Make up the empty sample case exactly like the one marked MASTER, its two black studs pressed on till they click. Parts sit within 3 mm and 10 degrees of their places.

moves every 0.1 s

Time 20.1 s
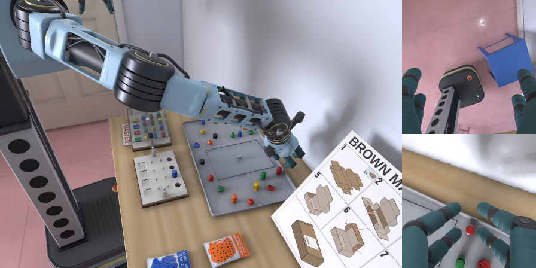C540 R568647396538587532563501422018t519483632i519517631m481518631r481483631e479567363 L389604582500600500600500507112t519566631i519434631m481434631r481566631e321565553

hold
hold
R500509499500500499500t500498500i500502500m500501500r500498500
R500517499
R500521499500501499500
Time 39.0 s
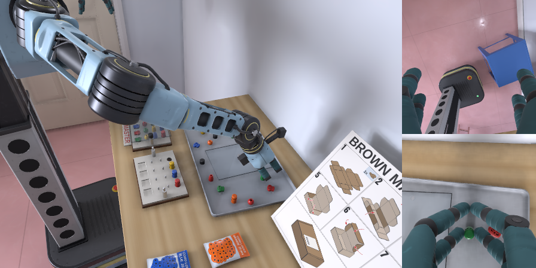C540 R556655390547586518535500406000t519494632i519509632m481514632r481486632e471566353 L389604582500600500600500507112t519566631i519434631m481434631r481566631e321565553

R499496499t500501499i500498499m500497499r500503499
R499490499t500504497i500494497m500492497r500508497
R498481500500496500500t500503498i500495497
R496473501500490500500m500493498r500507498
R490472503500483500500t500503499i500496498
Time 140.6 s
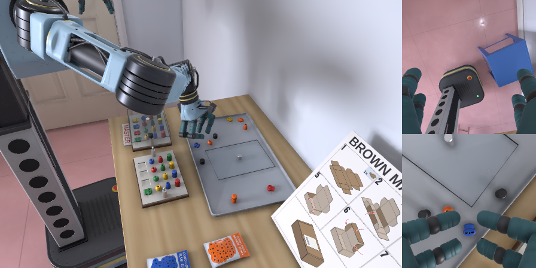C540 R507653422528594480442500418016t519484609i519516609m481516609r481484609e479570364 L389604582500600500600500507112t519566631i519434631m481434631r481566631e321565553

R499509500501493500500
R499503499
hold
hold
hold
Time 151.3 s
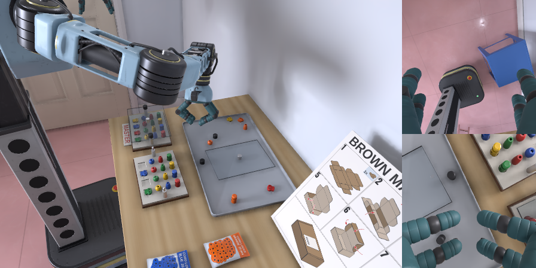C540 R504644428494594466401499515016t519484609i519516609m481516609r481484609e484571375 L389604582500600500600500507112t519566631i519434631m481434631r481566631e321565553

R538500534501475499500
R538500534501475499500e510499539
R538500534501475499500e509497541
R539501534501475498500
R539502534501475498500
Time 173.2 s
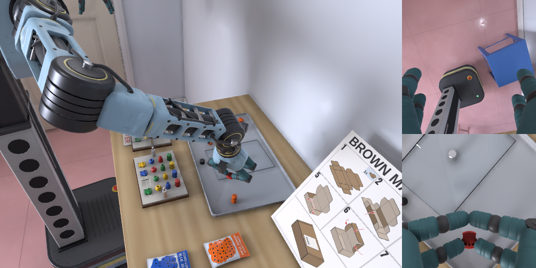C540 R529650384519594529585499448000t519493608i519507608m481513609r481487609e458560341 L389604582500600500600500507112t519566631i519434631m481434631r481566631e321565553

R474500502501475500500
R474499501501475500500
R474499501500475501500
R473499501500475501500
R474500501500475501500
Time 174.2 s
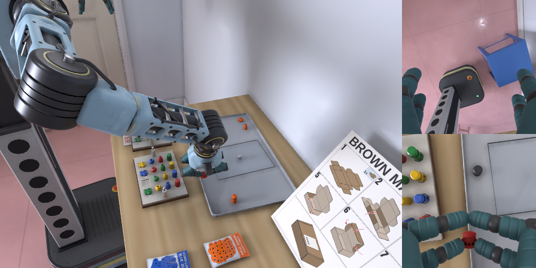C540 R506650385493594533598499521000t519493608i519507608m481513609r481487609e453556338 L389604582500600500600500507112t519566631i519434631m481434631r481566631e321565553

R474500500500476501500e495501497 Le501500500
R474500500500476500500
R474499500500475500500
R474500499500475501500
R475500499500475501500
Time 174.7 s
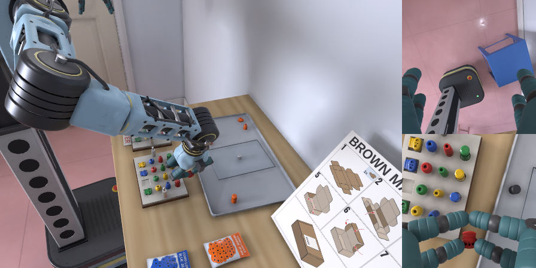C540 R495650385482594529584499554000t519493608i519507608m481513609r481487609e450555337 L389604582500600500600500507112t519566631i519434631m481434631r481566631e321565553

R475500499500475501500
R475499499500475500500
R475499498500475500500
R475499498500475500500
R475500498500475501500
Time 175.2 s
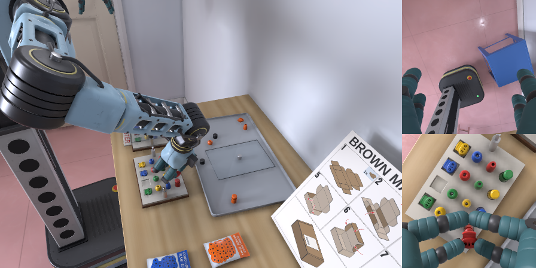C540 R485650384474594521562499579000t519493608i519507608m481513609r481487609e449554336 L389604582500600500600500507112t519566631i519434631m481434631r481566631e321565553

R475500498500476501500
R476500498500476501500
R476500498500475500500
R476500499500475500500
R476500498500475500500
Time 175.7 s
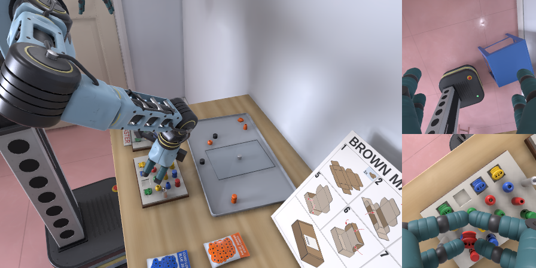C540 R474650383467594509527500596000t519493608i519507608m481513609r481487609e448553336 L389604582500600500600500507112t519566631i519434631m481434631r481566631e321565553

R477501498500475501500
R477502498500475501500
R477504498500476501500
R479507498500476500500
R482512498500476500500
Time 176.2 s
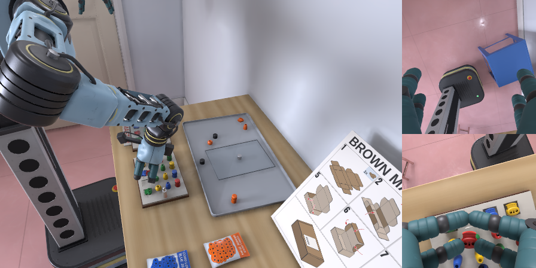C540 R465651383465594498494500600000t519493608i519507608m481513609r481487609e448553336 L389604582500600500600500507112t519566631i519434631m481434631r481566631e321565553

R487517498500479500500
R492520499500484500500
R497515499500491500500
R499508499
hold
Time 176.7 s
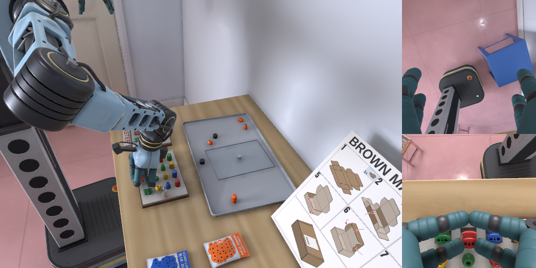C540 R461658382467594490470500595000t519493608i519507608m481513609r481487609e451556337 L389604582500600500600500507112t519566631i519434631m481434631r481566631e321565553

hold
hold
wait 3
R500502500
R501504500
R501506499
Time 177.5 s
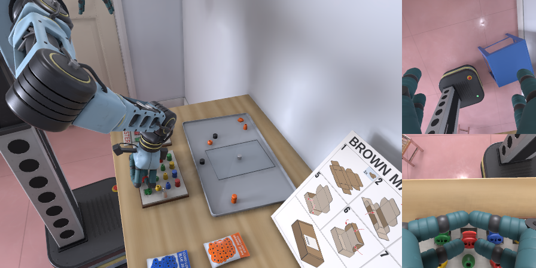C540 R462659382467594490470500595000t519493608i519507608m481513609r481487609e452556338 L389604582500600500600500507112t519566631i519434631m481434631r481566631e321565553

R500506499
R500507499
R499506500
R499505500
hold
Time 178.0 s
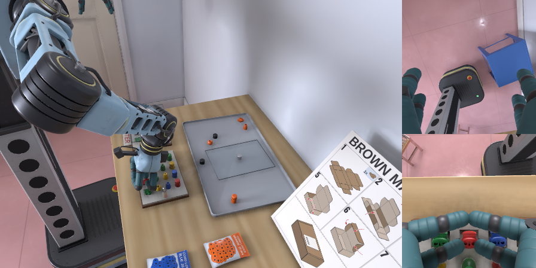C540 R462661382467594490470500595000t519493608i519507608m481513609r481487609e453558338 L389604582500600500600500507112t519566631i519434631m481434631r481566631e321565553

hold
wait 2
Rt500498500i500502500m500498499r500502499
Rt500494501i500506501m500501500r500499500
Rt500492501i500509501m500502500r500497500
Rt500493501m500503500
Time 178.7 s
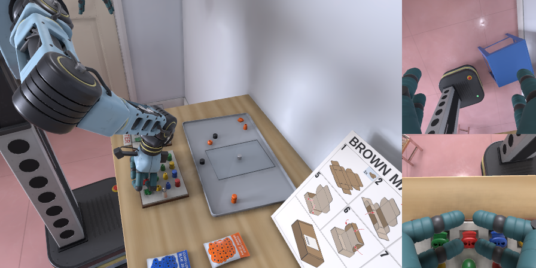C540 R462662382467594490470500595010t519487609i519513609m481514609r481486609e453558338 L389604582500600500600500507112t519566631i519434631m481434631r481566631e321565553

Rt500496500m500502500
hold
hold
R500498499
R500493499
R500484500
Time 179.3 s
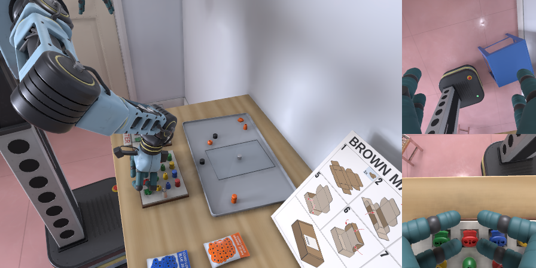C540 R462660382467594490470500595016t519484609i519516609m481516609r481484609e453557338 L389604582500600500600500507112t519566631i519434631m481434631r481566631e321565553

R499470500
R499457500e478483491
R499451500
R499453500
R499468500
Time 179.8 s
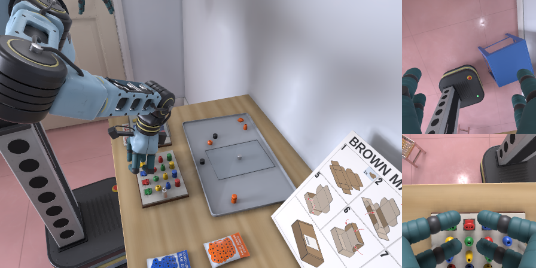C540 R462643382468594490470500595016t519484609i519516609m481516609r481484609e444550335 L389604582500600500600500507112t519566631i519434631m481434631r481566631e321565553

R499483499
hold
hold
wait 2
R500500500t500498503i500502503m500502503r500498503
Rt500488513i500512513m500512513r500488513
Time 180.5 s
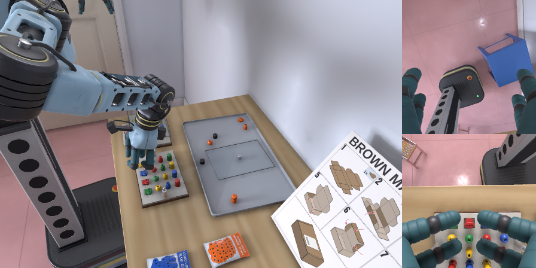C540 R462640382467594490470500595017t519484610i519516610m481516610r481484610e442549334 L389604582500600500600500507112t519566631i519434631m481434631r481566631e321565553

Rt500472521i500530521m500530521r500470521
Rt500461519i500542519m500542519r500458519
Rt500463509i500537510m500538510r500462510
Ri500522502m500522502r500478502
Ri500512499m500512499r500488499
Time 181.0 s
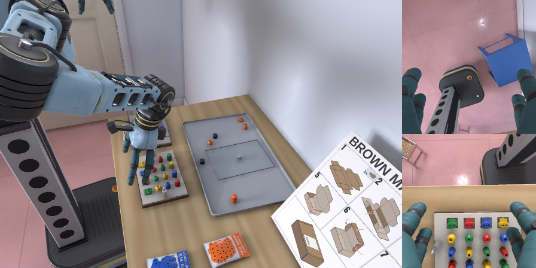C540 R462640382467594490470500595108t519437632i519561632m481561632r481439632e442549334 L389604582500600500600500507112t519566631i519434631m481434631r481566631e321565553

Rt500497499r500495499
hold
R504500501t500511500i500488500m500488500r500511500
R512500504t500512500i500488500m500488500
R520500508t500511500i500489500m500489500r500511500
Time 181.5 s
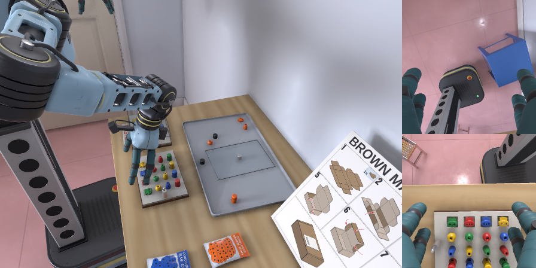C540 R463640382467594490470500595098t519443632i519558632m481557632r481442632e443550334 L389604582500600500600500507112t519566631i519434631m481434631r481566631e321565553

R527500511t500510499i500490499m500490499r500510499
R530500512t500511500i500489500m500489500r500510500
R532499512t500511500i500489500m500489500r500511500
R533499512t500512500i500488500m500488500r500511500
R534499513t500511500i500489500m500489500r500511500
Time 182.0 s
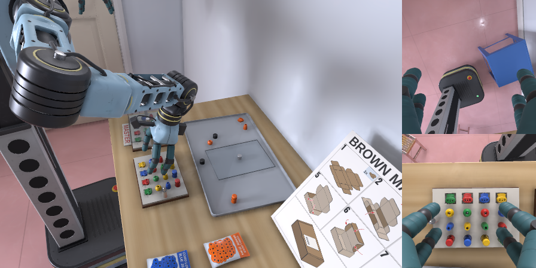C540 R476640387466594490470500595067t519459631i519543631m481543631r481457632e452555338 L389604582500600500600500507112t519566631i519434631m481434631r481566631e321565553

R534500513t500512500i500489500m500489500r500511500
R533500513t500512500i500488500m500488500r500511500
R533500513t500512500i500488500m500488500r500512500
R533500513t500511500i500488500m500488500r500512500
R534500513t500506500i500489500m500489500r500512500
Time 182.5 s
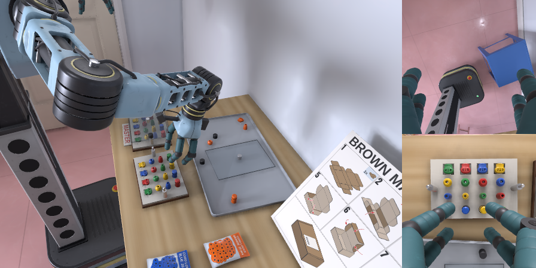C540 R490640392466594490470499595033t519477631i519526631m481526632r481473632e462561344 L389604582500600500600500507112t519566631i519434631m481434631r481566631e321565553

R533500513t500504500i500494500m500494500r500506500
R533499513t500503499i500497499m500497499r500503499
R533499513t500501500i500498500m500498500r500502500
R533499512
R533500512i500499500m500499500r500502500e520507523
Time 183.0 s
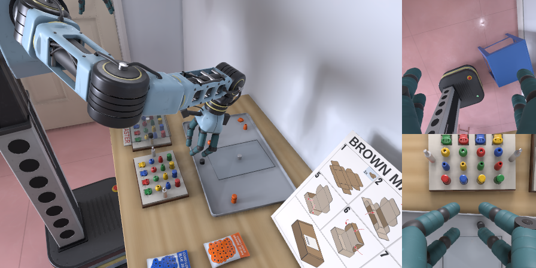C540 R505640398466594490470499595022t519481631i519519631m481519631r481480631e471567352 L389604582500600500600500507112t519566631i519434631m481434631r481566631e321565553

R534500512
R534500513
R533501513
R533502513499500498500
R533503512
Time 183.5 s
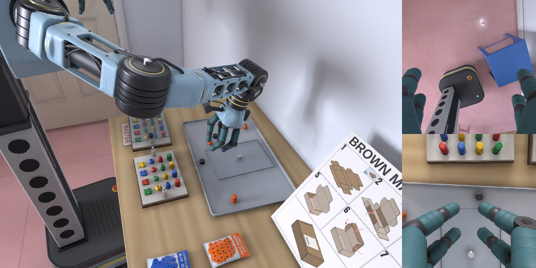C540 R519641403466594490470500595021t519481631i519519631m481519631r481481631e479570364 L389604582500600500600500507112t519566631i519434631m481434631r481566631e321565553

R532505512
R529507511500500499500
R525510509
R519513507
R513516504
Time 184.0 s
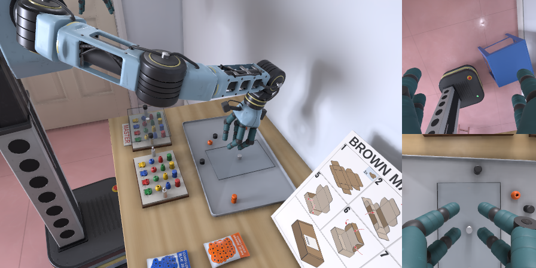C540 R531644408466594490470500596021t519481631i519519631m481519631r481481631e485573377 L389604582500600500600500507112t519566631i519434631m481434631r481566631e321565553

R508517502
R503517501
R501513500
hold
hold
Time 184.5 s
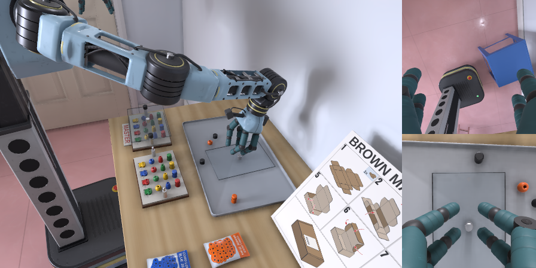C540 R533650409467594490470500595021t519481631i519519631m481519631r481481631e486576382 L389604582500600500600500507112t519566631i519434631m481434631r481566631e321565553

R499501499
hold
hold
R499508499
R499516499
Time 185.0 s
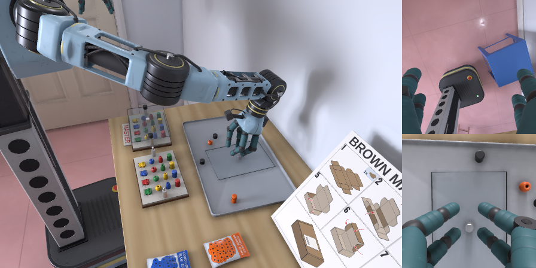C540 R533652409467594490470500595021t519481631i519519631m481519631r481481631e485576383 L389604582500600500600500507112t519566631i519434631m481434631r481566631e321565553

R499521500
R499519500
R499512499
hold
hold
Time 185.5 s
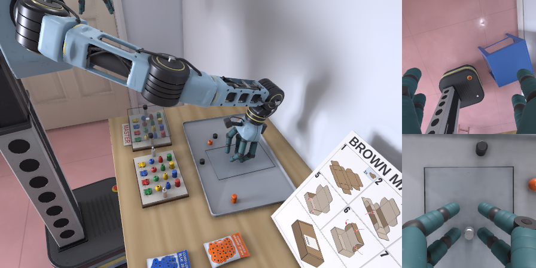C540 R533658409467594490470500595021t519481631i519519631m481519631r481481631e485579386 L389604582500600500600500507112t519566631i519434631m481434631r481566631e321565553

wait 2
Rt500506500i500495500m500495500r500506500
hold
Rt500506500i500495500m500495500r500506500
Rt500506500i500495500m500495500r500506500
Rt500506500i500495500m500499500r500501500
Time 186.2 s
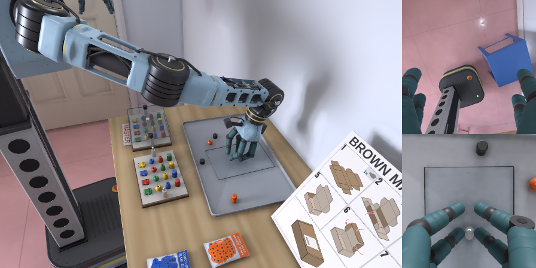C540 R533658408467594490470500595009t519488631i519513631m481514631r481487632e485579386 L389604582500600500600500507112t519566631i519434631m481434631r481566631e321565553

Rt500506499i500495500
Rt500505499i500495500
Rt500504500i500495500r500501499
Rt500499500i500499500m500497499r500503499
R500498500t500503498i500494497m500492497r500509497
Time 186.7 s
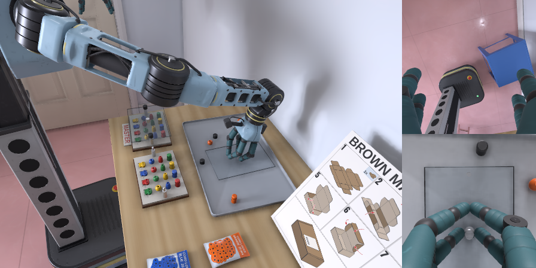C540 R533658408467594490470500595000t519494631i519508632m481514632r481486632e485579386 L389604582500600500600500507112t519566631i519434631m481434631r481566631e321565553

R500494500t500502498i500495497m500493497r500507497
R499489500t500507497i500490495m500487495r500513495
R498481500500504499500t500502499i500497498m500494498r500506498
R498472500500510500500e500486485
R493468499501516500500e499484477
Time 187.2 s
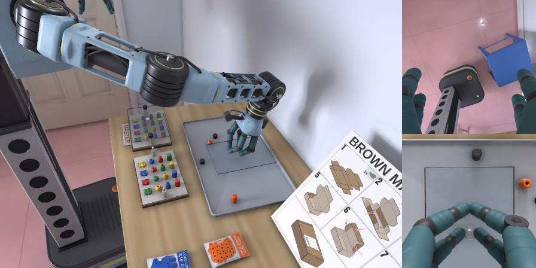C540 R533651409467594491476501597000t519494630i519508630m481514631r481487631e485577382 L389604582500600500600500507112t519566631i519434631m481434631r481566631e321565553

R487468497501520500500
R479473495500522500500
R472478493500523500500
R467484491500523501500
R465489491501524501500
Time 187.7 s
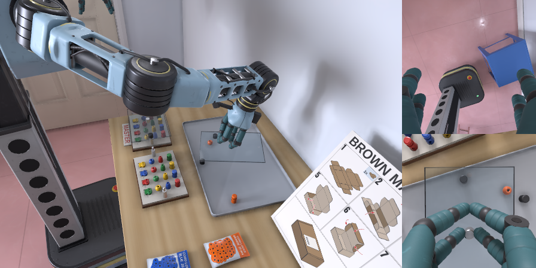C540 R523642407467594502508501600000t519494630i519508630m481514631r481487631e480571367 L389604582500600500600500507112t519566631i519434631m481434631r481566631e321565553

R464493491501524501500
R463496491501524501500
R463497490501524501500i500497499
R463498490501524501500
R464499490501523501500
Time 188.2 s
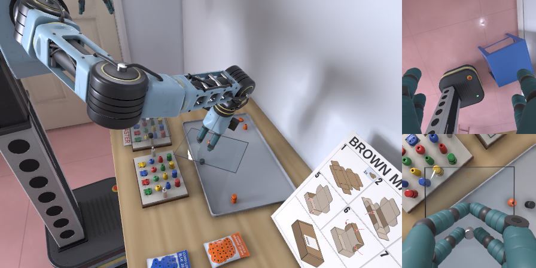C540 R509640404470594514541500591000t519495630i519508630m481514631r481487631e470566351 L389604582500600500600500507112t519566631i519434631m481434631r481566631e321565553

R464499490500523501500
R464500490500523501500i500496499
R464499491501524501500
R464500490501524501500
R465499490501524501500
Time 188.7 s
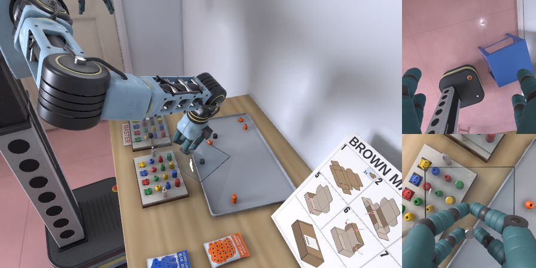C540 R496640400475594522566500575000t519494630i519507631m481514631r481487631e457558341 L389604582500600500600500507112t519566631i519434631m481434631r481566631e321565553

R465500490500523501500
R465500490500523501500
R465501490500523501500
R465502489501523500500e466479490
R468504490501522500500e469480492
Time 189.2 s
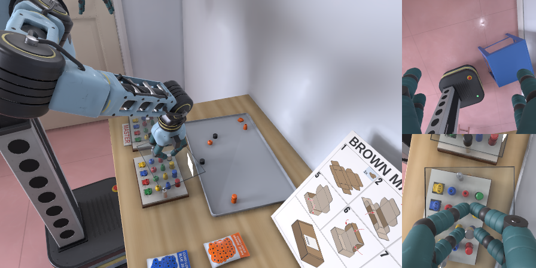C540 R480641396485594530589500545000t519494630i519507631m481514631r481487631e444549335 L389604582500600500600500507112t519566631i519434631m481434631r481566631e321565553

R473508492501520500500i500497498
R480510494500515501500
R489507497500509501500
R495503499
hold
